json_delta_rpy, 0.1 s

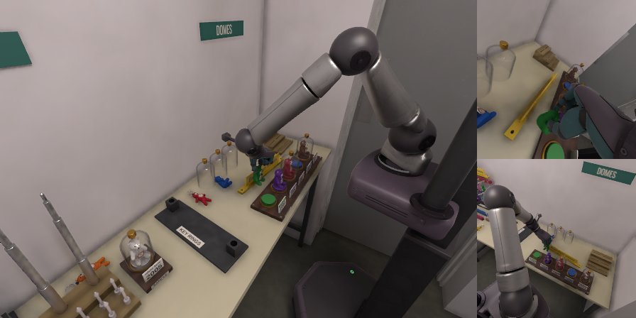R 460 230 977, 10 -10 -99, 24 -96 12, 10, tips 15 28 124, 15 64 125, 7 43 73, -10 40 65, -21 39 58. Base. Camera -43 797 1499, 62 -57 -54, -68 -73 0

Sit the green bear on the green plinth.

{"arm": {"position": {"x": -12.8, "y": 4.3, "z": -1.6}, "rotation": {"roll": 0.4, "pitch": 0.4, "yaw": 0.0}, "grip": 0.09}}
